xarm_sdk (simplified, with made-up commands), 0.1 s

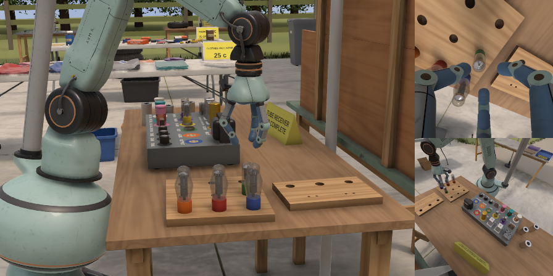R 253 -340 147, 0 2 -100, 91 -42 0, 42, tips 0 -29 146, 25 15 147, -25 14 146. Base. Camera -421 -1279 459, 50 83 -26, 85 -52 -2
arm.set_servo_cartesian([253.1, -340.2, 147.3, -179.7, -0.9, 65.3])
arm.set_gripper_position(251)
arm.move_thumb(0.0, -28.8, 146.2)
arm.move_index(25.5, 14.7, 146.7)
arm.move_middle(-25.0, 14.3, 146.4)
base.move(0.0, 0.0, 0.0)

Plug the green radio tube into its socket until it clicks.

arm.set_servo_cartesian([247.1, -350.2, 131.5, -179.7, -0.4, 65.4])
arm.set_gripper_position(254)
arm.move_thumb(0.0, -28.5, 146.1)
arm.move_index(25.3, 14.4, 146.5)
arm.move_middle(-24.3, 13.8, 146.4)
base.move(0.1, 0.2, 0.0)
